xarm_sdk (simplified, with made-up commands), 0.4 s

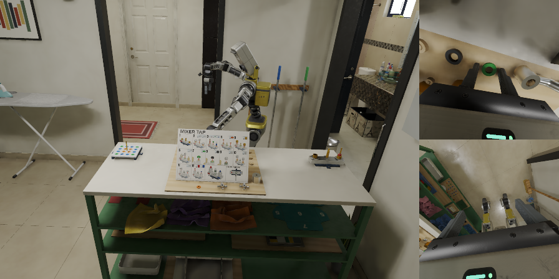R 404 8 264, 0 0 -100, 0 -100 0, 110. L 168 741 21, 0 0 -100, 96 30 0, 44. Base. Camera -208 2234 927, 23 -87 -44, -96 -27 3
right.set_servo_cartesian([403.8, 8.4, 263.6, -180.0, 0.0, -0.1])
right.set_gripper_position(850)
left.set_servo_cartesian([167.7, 741.4, 21.1, 179.9, 0.2, 107.2])
left.set_gripper_position(336)
base.move(0.0, 0.0, 0.0)

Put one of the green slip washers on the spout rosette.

left.set_servo_cartesian([167.4, 741.5, 26.6, 179.9, 0.2, 107.2])
left.set_gripper_position(182)
